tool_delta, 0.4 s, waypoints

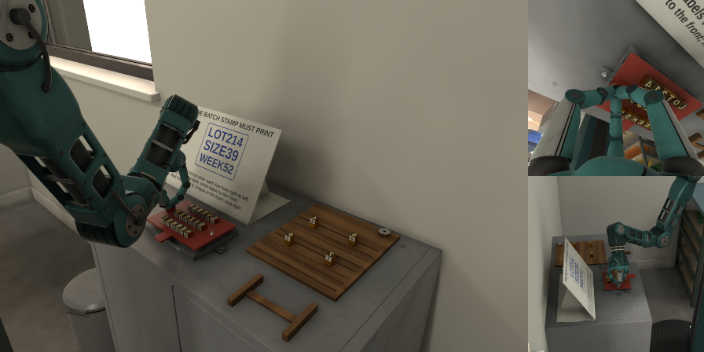R -231 471 834, 0 100 0, 78 0 -63, 2, tips 0 -10 149, 8 4 149, -8 5 149. Base. Camera 1426, 0 43 90, 100 0 0

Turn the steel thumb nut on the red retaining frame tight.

R501501502500500594517t500489506i506504504m494503503 B500500500
